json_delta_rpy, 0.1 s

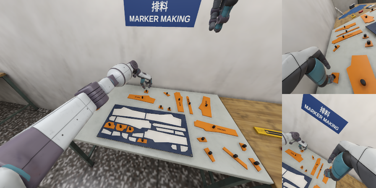R 680 -159 579, 0 0 -100, 100 0 0, 13, tips 21 34 153, 23 82 155, 8 54 93. L 992 116 62, 2 -8 -100, -42 90 -8, 13, tips 21 -35 153, 23 -82 155, 8 -54 93. Base. Camera 220 16 604, 76 16 -63, 20 -98 0

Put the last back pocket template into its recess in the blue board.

{"left": {"position": {"x": 0.3, "y": 0.2, "z": -1.3}}}
